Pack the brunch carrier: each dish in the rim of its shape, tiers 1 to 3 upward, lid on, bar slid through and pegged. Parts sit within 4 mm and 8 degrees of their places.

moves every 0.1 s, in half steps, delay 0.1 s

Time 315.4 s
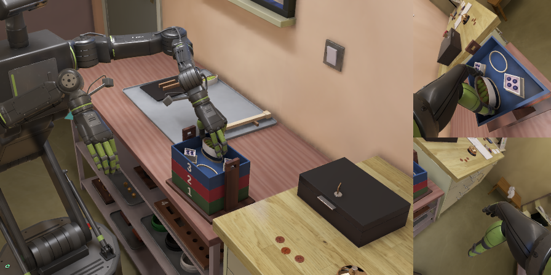C532 R427711553500600501564501423096t515488623i521606624m504606625r487607622l472604602e341687551 L503742616511599508445500583087t515504625i524401626m506402625r490458556l478458551e469689708

hold
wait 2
L499498502
hold
hold
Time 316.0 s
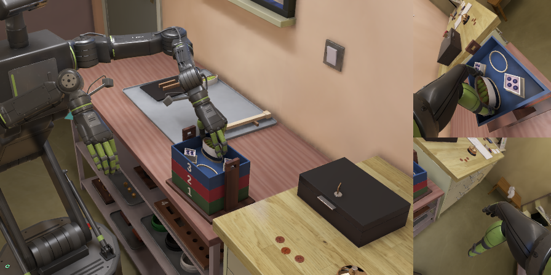C532 R427711553500600501564501423096t515488623i521606624m504606625r487607622l472604602e341687551 L503742616511599508445500583087t515504624i524401626m507402625r489457556l478458551e469689708

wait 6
L494498501501500498500
L494502501
L496508499501500498500
L496510499
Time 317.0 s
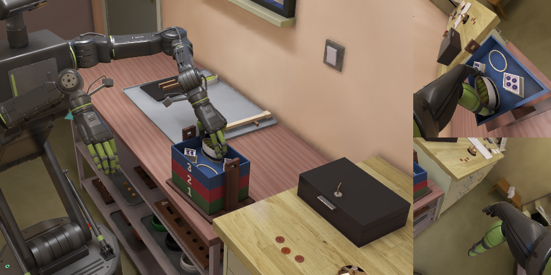C532 R427711553500600501564501423096t515488623i521606624m504606625r487607622l472604602e341687551 L503743616512599508445500583087t515504624i524401626m507402625r489457556l478458551e469689708

L497510500
L497508500t501487502i499502501m500511501
L497506500
L497502500
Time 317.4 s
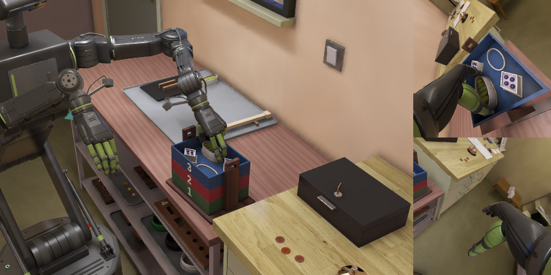C532 R427711553500600501564501423096t515488623i521606624m504606625r487607622l472604602e341687551 L502746616512599508445500583087t515504624i524400626m507402626r489457556l478458551e469690707

hold
hold
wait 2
L497500500
hold
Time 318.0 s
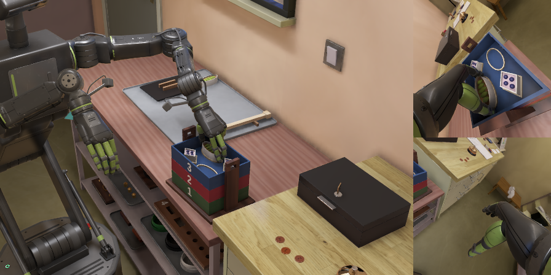C532 R427711553500600501564501423096t515488623i521606624m504606625r487607622l472604602e341687551 L502746616512599508445500583087t515505625i524401626m506403626r489457556l478458551e469690707

hold
Lt500489501i499501500m500507500
Lt500496501i500501500m500502500
Lt500501500i500499500m500499500
Lt500503500i500498499m500497500
L496500502m500497500
hold
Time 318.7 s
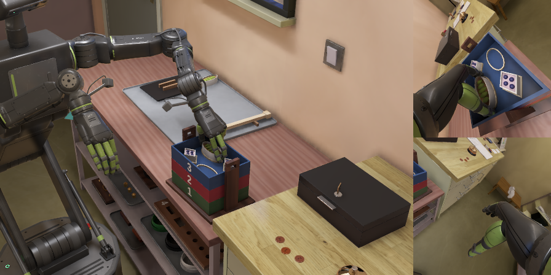C532 R427711553500600501564501423096t515488623i521606624m504606625r487607622l472604602e341687551 L502747616512599508445500583092t515508624i524400626m506401626r489457556l478458551e469690707

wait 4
Lt501501500i500498499
hold
Li500497499
hold
Lt501501500
hold
hold
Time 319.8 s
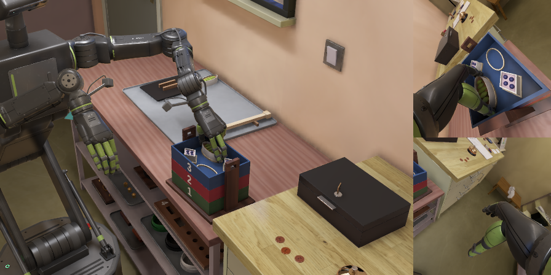C532 R427711553500600501564501423096t515488623i521606624m504606625r487607622l472604602e341687551 L502747616512599508445500583093t515508624i524399626m506400626r489457556l478458551e469690707

L499492502
L499484502
L497464500500500497500t501502499
L497448500i500498499
L497450500t500501500i500501500
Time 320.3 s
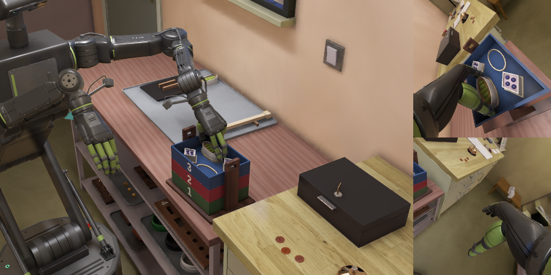C532 R427711553500600501564501423096t515488623i521606624m504606625r487607622l472604602e341687551 L503743616513599508445500583093t516508624i523400626m506400626r489457556l478458551e469689708

L497464500t499501500
L497482500t499501500i500498500m500497500r500501502l500501501
Li501494499r501503503l501503503
Li501493498r500501505l501502505
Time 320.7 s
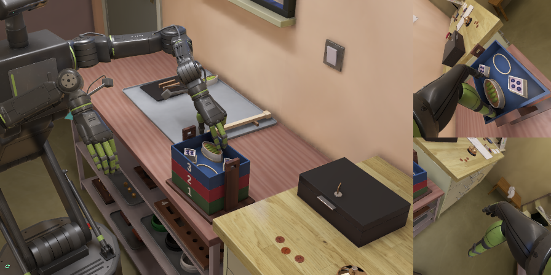C532 R427711553500600501564501423096t515488623i521606624m504606625r487607622l472604602e341687551 L503736616513599508445500583093t516510624i523404627m506399626r490457556l478459551e469687708

Lt499500500m500498499r500501503
L496496499i500497499r500499505l500500502
Li500497499r500501505l500500502
L497496498r500501505
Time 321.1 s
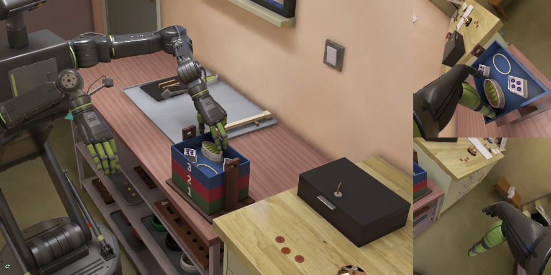C532 R427711553500600501564501423096t515488623i521606624m504606625r487607622l472604602e341687551 L503736616513599508445500583096t515510624i524399626m506396625r490459561l479461556e469687708

L497494498e500490497
Ll501500502e500490497
hold
hold
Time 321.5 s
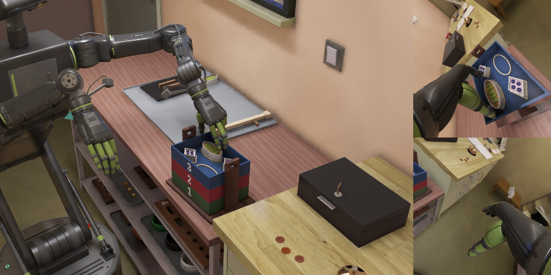C532 R427711553500600501564501423096t515488623i521606624m504606625r487607622l472604602e341687551 L503735616513599508445500583096t515510624i524399626m506396625r490460566l478461558e469686708

Ll500500501
L497492500t500486500i500509499m500512500
L497480500
L499460502500498500500t500488500i500509499m500512500
L499440504t500489500i500510500m500512500
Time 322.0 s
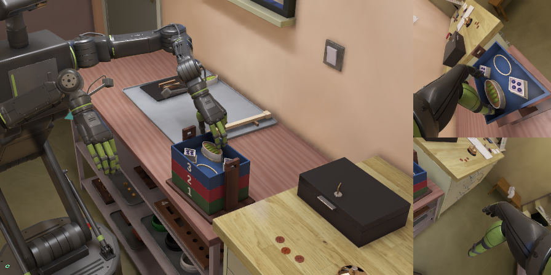C532 R427711553500600501564501423096t515488623i521606624m504606625r487607622l472604602e341687551 L503734616513599508445500583079t515499625i523407626m506405625r490460566l479461559e469686708

L503434512499494502500t500494500i500511500m500512500
L513440527499486502500t500494500i500506500m500505500
L524454542499478504500t500496500i500504500m500504500
L532474558498472506500i500501500
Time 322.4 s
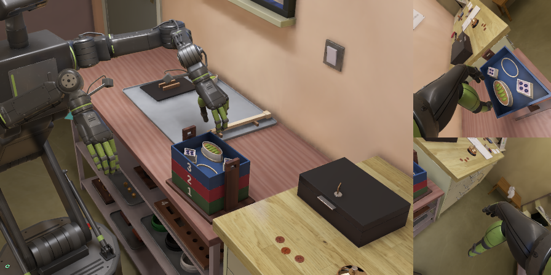C532 R427711553500600501564501423096t515488623i521606624m504606625r487607622l472604602e341687551 L504721619512599508440500580058t515490624i524417625m506417625r490460566l479461559e469682709

L536490566496466505500t500493500i500504500m500504500r500499498l500500499
L538496570496464505500t500498500i500501500m500501500r500500499l501500500
L538496570496464505500t500493500i500504500m500504500r500500498l500500499
L538496570496464505500t500502500i500499500m500499500r500500501l500500501e490500530
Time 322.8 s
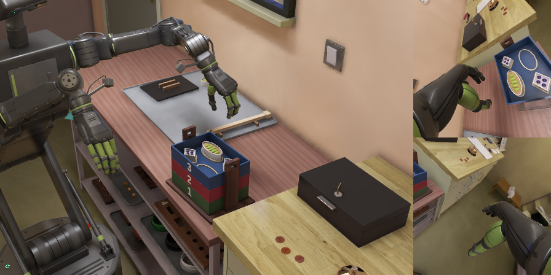C532 R427711553500600501564501423096t515488623i521606624m504606625r487607622l472604602e341687551 L512718633505600508422499563050t515485624i523420625m506420625r490460565l478461559e467683716

L535498570498464503500m500499500l500500501
L534500572498464503500i500499500
L533504571495466504500
L533508571495466504500
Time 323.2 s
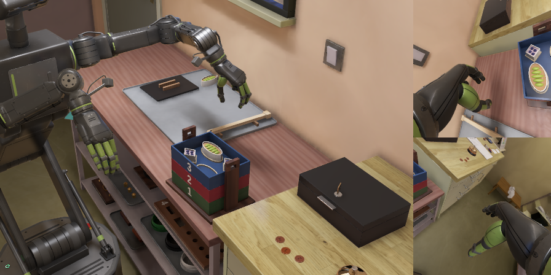C532 R427711553500600501564501423096t515488623i521606624m504606625r487607622l472604602e341687551 L521718648500600506408498539051t515486624i524419625m506419625r490460566l478461560e465684723

L530510571495464504500
L527510572496464502500
L524510572496464502500
L524510572494464501500
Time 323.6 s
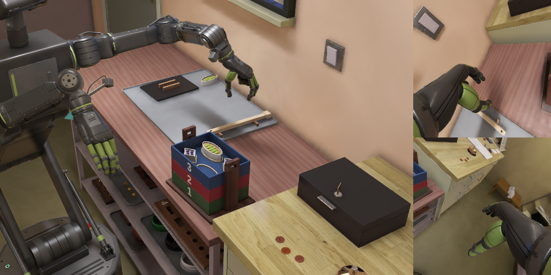C532 R427711553500600501564501423096t515488623i521606624m504606625r487607622l472604602e341687551 L528721664496600501401496513052t515487624i523420625m506419625r490460566l478461560e462687729

L523510571494464501500
L518510570494464501500
L515512571493464500500
L514512572493464500500
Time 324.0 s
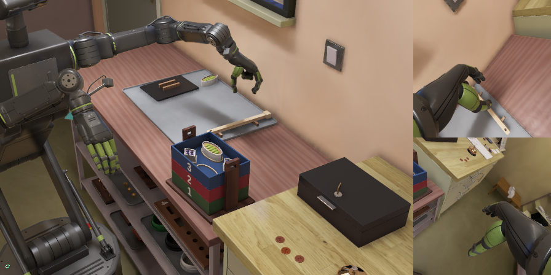C532 R427711553500600501564501423096t515488623i521606624m504606625r487607622l472604602e341687551 L533724680496600496401495485052t515487624i523420625m506419625r490460566l478461560e459689734

L511510573494464501500
L508510570494464501500
L505510571494464498500
L503510571495464496500
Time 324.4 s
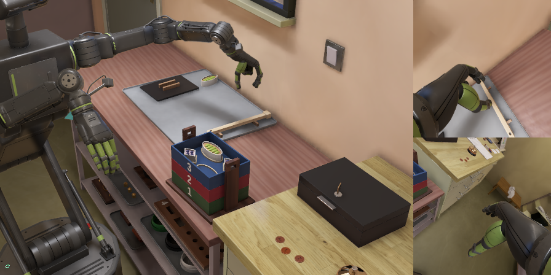C532 R427711553500600501564501423096t515488623i521606624m504606625r487607622l472604602e341687551 L536727696497599489409493459052t515487624i523420625m506419625r490460566l478461560e456691739

L500512572494464498500
L497512569494464498500
L494510570495464496500
L491510570495464496500e481512519
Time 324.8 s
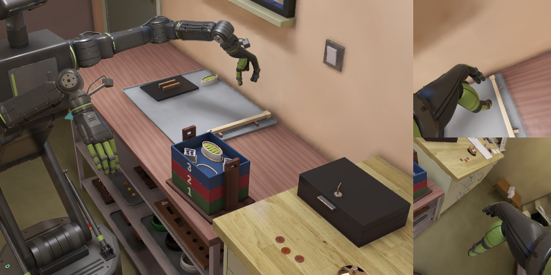C532 R427711553500600501564501423096t515488623i521606624m504606625r487607622l472604602e341687551 L537730711503599485424492436052t515487624i523420625m506419625r490460566l478461560e452693744

L488510571495464496500e481516519
Re504502501 L485512571495464496500e480516520
L484510570495464496500
L481510567496464495500
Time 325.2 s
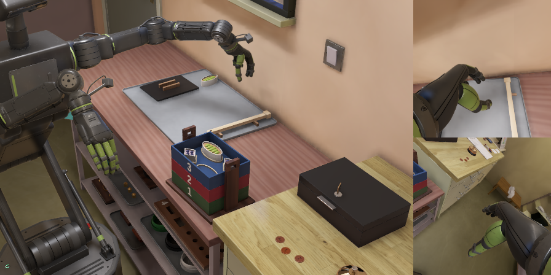C532 R427711553500600501564501423096t515488623i521606624m504606625r487607622l472604602e341688551 L535733727511598483444492417052t515487624i523420625m506419625r490460566l478461560e448696749

L477512570496464495500
L474512570496464495500
L474510570496464495500
L472510569498464493500
